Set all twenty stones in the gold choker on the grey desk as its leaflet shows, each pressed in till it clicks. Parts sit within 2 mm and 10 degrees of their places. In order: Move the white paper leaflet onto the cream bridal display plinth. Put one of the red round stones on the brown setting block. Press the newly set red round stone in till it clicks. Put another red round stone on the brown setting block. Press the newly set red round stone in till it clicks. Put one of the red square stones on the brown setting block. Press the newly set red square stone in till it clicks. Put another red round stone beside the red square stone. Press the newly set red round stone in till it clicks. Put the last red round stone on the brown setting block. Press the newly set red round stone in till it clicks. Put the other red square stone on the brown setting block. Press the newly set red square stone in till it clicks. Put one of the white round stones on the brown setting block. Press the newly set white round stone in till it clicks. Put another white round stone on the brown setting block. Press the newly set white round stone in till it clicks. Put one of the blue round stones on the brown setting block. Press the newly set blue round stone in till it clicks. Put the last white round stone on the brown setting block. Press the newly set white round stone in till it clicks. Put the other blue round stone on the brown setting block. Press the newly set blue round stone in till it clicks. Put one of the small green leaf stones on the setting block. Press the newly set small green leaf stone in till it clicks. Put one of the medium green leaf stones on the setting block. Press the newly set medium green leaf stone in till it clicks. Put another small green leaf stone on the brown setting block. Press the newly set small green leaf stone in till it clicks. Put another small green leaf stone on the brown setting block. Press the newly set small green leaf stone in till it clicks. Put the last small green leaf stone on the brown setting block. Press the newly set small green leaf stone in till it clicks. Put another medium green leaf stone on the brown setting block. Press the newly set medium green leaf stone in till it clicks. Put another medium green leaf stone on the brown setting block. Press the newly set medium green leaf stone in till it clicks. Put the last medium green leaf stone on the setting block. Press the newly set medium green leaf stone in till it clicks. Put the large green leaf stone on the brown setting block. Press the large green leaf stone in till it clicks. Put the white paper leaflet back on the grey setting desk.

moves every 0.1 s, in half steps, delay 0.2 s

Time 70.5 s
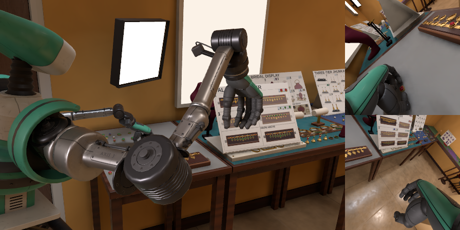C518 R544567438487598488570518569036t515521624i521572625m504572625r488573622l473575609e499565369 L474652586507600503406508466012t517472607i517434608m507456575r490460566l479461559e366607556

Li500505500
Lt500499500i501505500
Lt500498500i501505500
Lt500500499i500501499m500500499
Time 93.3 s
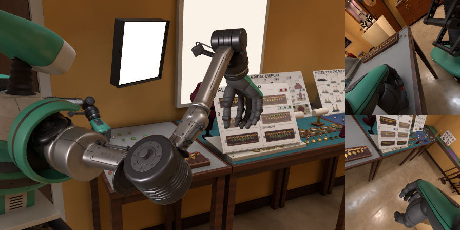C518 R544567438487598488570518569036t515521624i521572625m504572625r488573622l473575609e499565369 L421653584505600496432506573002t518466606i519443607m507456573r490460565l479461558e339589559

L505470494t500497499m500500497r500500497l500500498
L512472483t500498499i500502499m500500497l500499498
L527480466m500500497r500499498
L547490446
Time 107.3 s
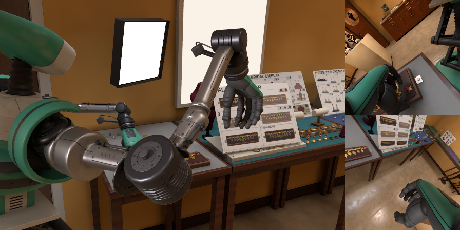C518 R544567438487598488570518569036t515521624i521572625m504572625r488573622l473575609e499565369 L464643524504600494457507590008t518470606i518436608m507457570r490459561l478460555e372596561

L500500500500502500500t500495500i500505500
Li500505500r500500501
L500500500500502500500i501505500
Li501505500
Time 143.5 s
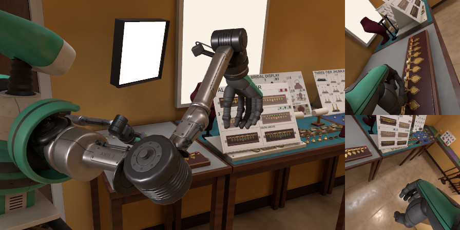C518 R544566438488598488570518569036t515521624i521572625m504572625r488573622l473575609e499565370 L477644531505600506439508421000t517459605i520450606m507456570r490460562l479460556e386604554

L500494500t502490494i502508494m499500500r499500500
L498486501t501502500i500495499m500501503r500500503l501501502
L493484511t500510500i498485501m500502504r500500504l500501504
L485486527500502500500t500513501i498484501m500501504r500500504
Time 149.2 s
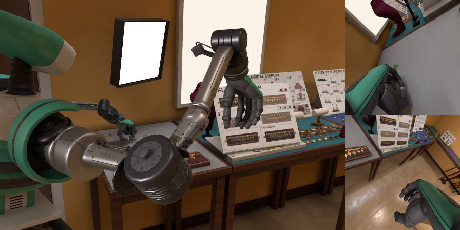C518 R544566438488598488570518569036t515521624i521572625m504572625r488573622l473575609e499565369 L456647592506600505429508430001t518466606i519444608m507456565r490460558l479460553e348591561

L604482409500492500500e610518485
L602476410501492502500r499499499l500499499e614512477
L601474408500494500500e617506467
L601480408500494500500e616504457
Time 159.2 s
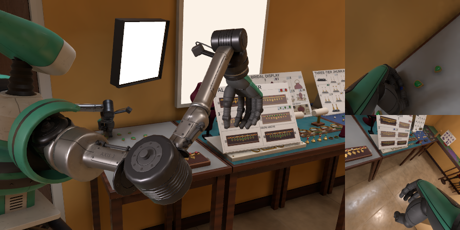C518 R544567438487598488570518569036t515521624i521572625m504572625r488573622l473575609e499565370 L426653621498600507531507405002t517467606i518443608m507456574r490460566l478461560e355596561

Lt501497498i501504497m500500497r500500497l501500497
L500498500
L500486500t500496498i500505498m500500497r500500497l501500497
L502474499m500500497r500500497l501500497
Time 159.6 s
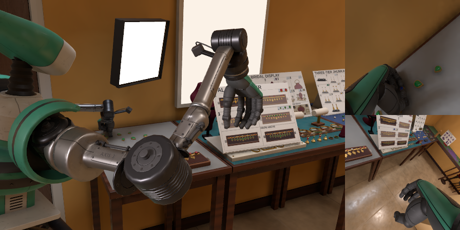C518 R544567438487598488570518569036t515521624i521572625m504572625r488573622l473575609e499565370 L426653621498600507531507405001t518466606i519443607m507456573r490460564l479461558e355596561

L510470490500502500500i501505498m500500497r500500497e504486505
L524476479500506500500t500497499i501504498m500500497r500500497l500500498
L548486460501512502500t500498500i501503499m500500497r500500497l500499498
L569496441500518503500r499499499l500499499
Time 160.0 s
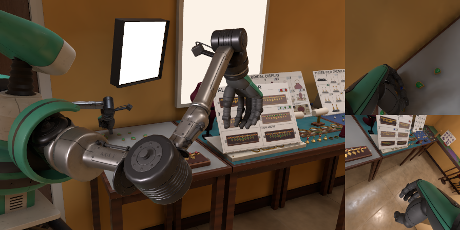C518 R544566438488598488570518569036t515521624i521572625m504572625r488573622l473575609e499565369 L428648619499600507530507405001t518466606i519443608m507456568r491460560l479461554e355594561

L586500431498522501500t500499499r499498500l500499500
L591500424500524500500t500498499m500500501e552508495
L594500422500526500500
L594498422500526500500
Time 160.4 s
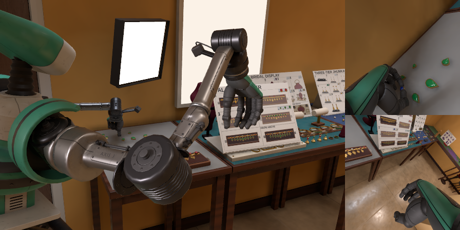C518 R544567438487598488570518569036t515521624i521572625m504572625r488573622l473575609e499565369 L442647608499600507518507402001t518466606i519443608m507456566r490459559l479460554e362596561

L594500422500526500500
L594500422500526500500e565506482
L595498421499526498500e566502481
L595492421499526498500e568500477
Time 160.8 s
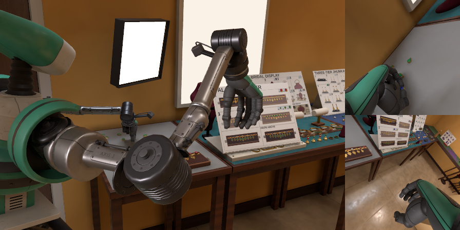C518 R544567438488598488570518569036t515521624i521572625m504572625r488573622l473575609e499565369 L462647593500600508499508400001t518466606i519443608m507456568r490458560l479460554e374598559

L593484420500524500500i500503498e570498473
L594476422502524499500m500500499e572492469
L594476422499526498500e571490465
L594478422499526498500e572488459
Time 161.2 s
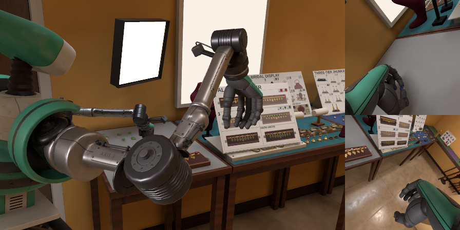C518 R544567438488598488570518569036t515521624i521572625m504572625r488573622l473575609e499565369 L483645577501600508482508402001t518466606i519444608m507456568r490458560l479460554e389598555

L594484422499526498500t500497498m500500499r500500499e572488452
L594494422502524499500i501504498r500499498l500499499e571490445
L587500427502524499500t500496498m500499498e566490441
L578504434502522499500i501505497m500499498r500499498l500499498e559490442
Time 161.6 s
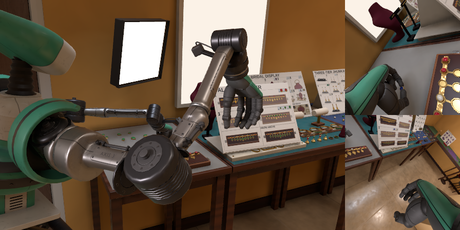C518 R544566438488598488570518569036t515521624i521572625m504572625r488573622l473575609e499565369 L505641560502600507462507408001t518466606i519443608m507456566r490458559l479459554e408595544

L557504450500516497500m500499498r500499498
L537504469500510497500m500500498
L516502488
hold
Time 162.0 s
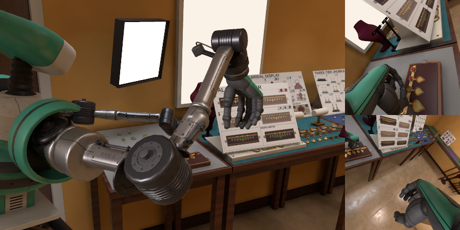C518 R544567438487598488570518569036t515521624i521572625m504572625r488573622l473575609e499565369 L518642549503600507451508413002t518466606i519443608m507455564r490457557l478458552e418594535

hold
hold
hold
hold
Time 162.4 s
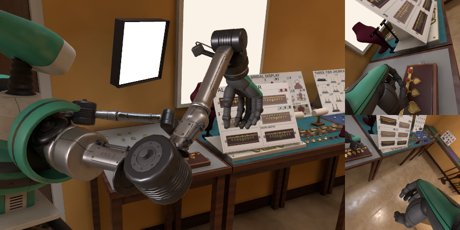C518 R544567438487598488570518569036t515521624i521572625m504572625r488573622l473575609e499565369 L519642549504600507451508413002t518466606i519443608m507455563r490457557l478458552e419594534

L500506500
L500512500498500501500
L500514500
L500510500e503496500
L500506500e501494502
hold
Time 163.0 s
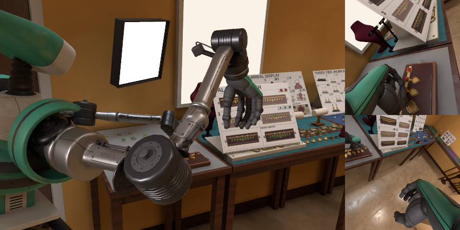C518 R544567438487598488570518569036t515521624i521572625m504572625r488573622l473575609e499565369 L519644549504600506451507413002t518466606i519443608m507455563r490457557l478458552e419594534

hold
hold
L499500498500498500500t501497498i501504498
Lt500499499i500501499e503490500
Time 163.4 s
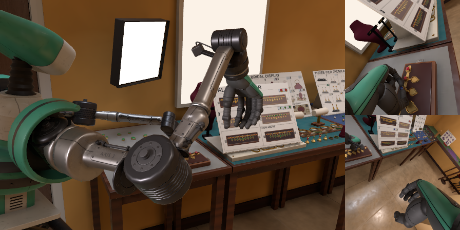C518 R544567438487598488570518569036t515521624i521572625m504572625r488573622l473575609e499565369 L519645549504600506451507413002t518466606i519443608m507455563r490457557l478458552e419594534

L500498500500498500500t500501500i500499500
L501494502t500502500i500499500
L500492500t500503501i500498500
L500486500t500503500i500497500e501488507
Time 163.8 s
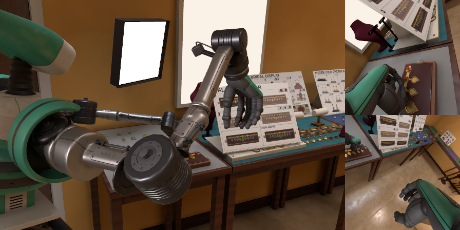C518 R544567438487598488570518569036t515521624i521572625m504572625r488573622l473575609e499565369 L519645549504600507452507413003t518466606i519442608m507455563r490457557l478458552e419592534

L498486501t500503500i499496500m500500501r500500501l500500501
L498488501t500501500i499496500m500501505r500500503
Lt500499500m500502507r500502506l501502505
Lt500499500m500501507r500501503l500501504
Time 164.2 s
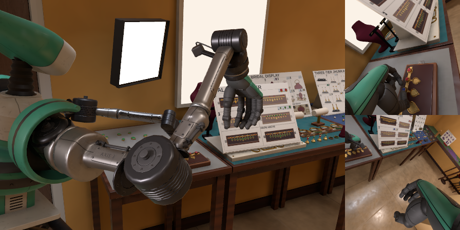C518 R544567438487598488570518569036t515521624i521572625m504572625r488573622l473575609e499565370 L519643549503600507452507413008t518470606i518439608m507455563r490457557l478458552e420591535

Lm499500506r500503504
Lr500502503l500500502
Lt500497500i501503499m500500503r500501504l501501504
Lt500495500i501506499
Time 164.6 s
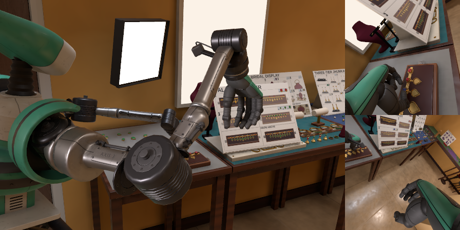C518 R544567438487598488570518569036t515521624i521572625m504572625r488573622l473575609e499565370 L519642549503600507452507413007t518469606i518437608m506457573r490460563l478460556e419590535

L499500498500502500500
L497502500i500505500r500500501
Li500504500
Lt500499500i501504500
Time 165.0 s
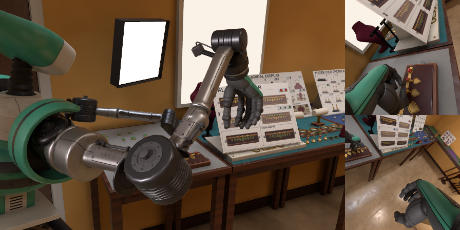C518 R544567438487598488570518569036t515521624i521572625m504572625r488573622l473575609e499565370 L519643549503600506451507413000t518464606i519443607m507457574r490460566l479461560e419591535

L498502501t500498500i501505500
L498508501t500497500
L498514501t500497500i500503500
L498518501t500496500
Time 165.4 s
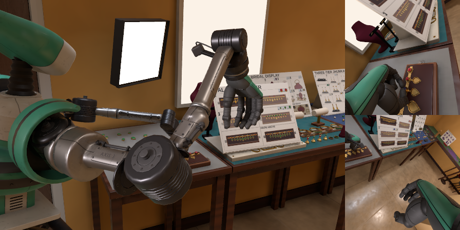C518 R544567438487598488570518569036t515521624i521572625m504572625r488573622l473575609e499565370 L519643549503600506451507413000t518463606i519447608m507457574r490460566l479461560e419591535

L498522501500500500500
L498526501
L498530501t500498501
Lt500498501
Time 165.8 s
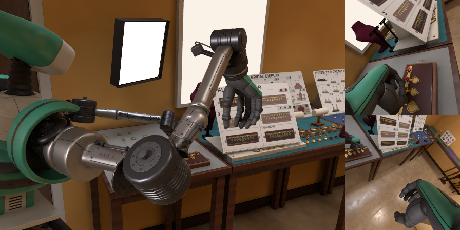C518 R544566437488598488570517569036t515521624i521572625m504572625r488573622l473575609e499565369 L519644549505600507451508413000t517460605i519448607m507457574r490460566l479461560e419591535

hold
L498514501
L498502501
L500500503t500498501
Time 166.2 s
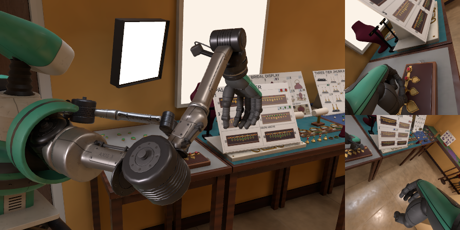C518 R544566437488598488570517569036t515521624i521572625m504572625r488573622l473575609e499565369 L519644549505600507451509413000t517459605i519448607m507457574r490460566l479461560e419592535

Lt501495497i501505497m500500499r500500499l500500499
L497504502500500500500t502488492i502512492m500500497r500500497l500500497
L497504500t503482488i504516488l501500497
Lm500500497r500500497
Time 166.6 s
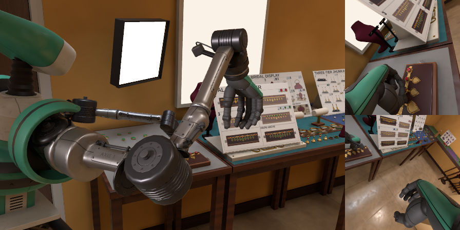C518 R544566438487598488570518569036t515521624i521572625m504572625r488573622l473575609e499565370 L519644549504600507451508413000t517459606i520448607m507457573r490460565l479461559e419592535

L500502500t503484489i503515489m500500497r500500498l501500498
L498494501t502490493i502508493m500500499r500500499l500500499
L497486502t501503499i500495499m500500502r500500502l500500502
L488482507500502500500t500511501i498485501m500501503
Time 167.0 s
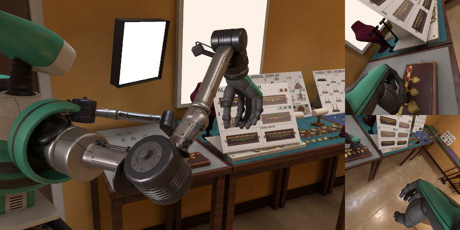C518 R544566438488598488570518569036t515521624i521572625m504572625r488573622l473575609e499565370 L519644549504600507451508413000t517459605i519449607m507457570r490460562l479461556e419592535

L473484514t500514502i498485502m500500502
L444492529500506500500t500512503m500500502r500500502l500500502e446500560
L419498543500508500500t500506501
L401500555500510500500t500502500
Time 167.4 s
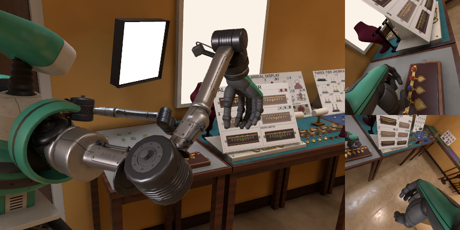C518 R544567438487598488570518569036t515521624i521572625m504572625r488573622l473575609e499565369 L513641552504600507449508414010t517471607i518434608m507457573r490460565l479461559e412591542

L391502559498510501500
L389506559498512501500e382500567
L389514559498512501500e381496555
L389520559498512501500e378494542
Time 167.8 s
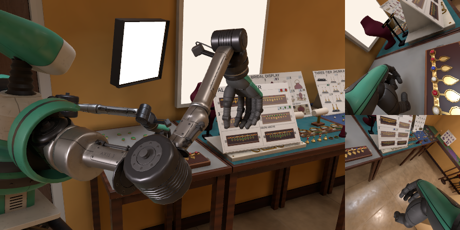C518 R544567438487598488570518569036t515521624i521572625m504572625r488573622l473575609e499565369 L491641562505600507443508418013t517473607i518433608m507457574r490460566l479461560e390593557

L389522559500512503500e378494529
L389520559500510503500e378488519
L389516559498510501500e379484511
L389512559500510500500e379476501
